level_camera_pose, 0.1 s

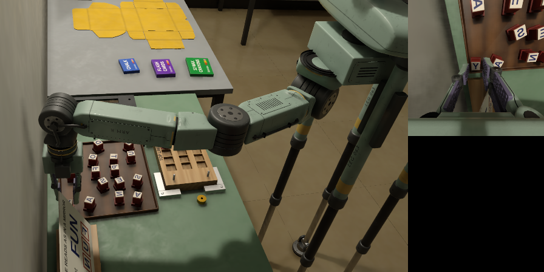R -228 809 705, 0 100 0, 98 0 19, 28. Base. Camera 879, 9 63 77, 99 -14 0
R443702426500600500598500519028 B500500500

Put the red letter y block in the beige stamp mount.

R443703426500600500598500519028
